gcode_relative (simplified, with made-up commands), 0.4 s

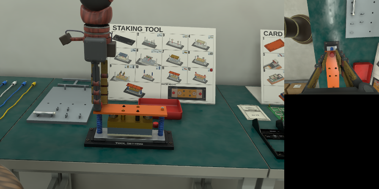R 561 -56 925, 1 0 -100, 97 22 1, 32. Camera -103 -321 1246, 90 20 -39, 23 -97 4

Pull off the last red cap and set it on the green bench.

G91 G1 X0.4 Y-0.4 Z-0.1 A0.0 B0.0 C0.0 S8.8
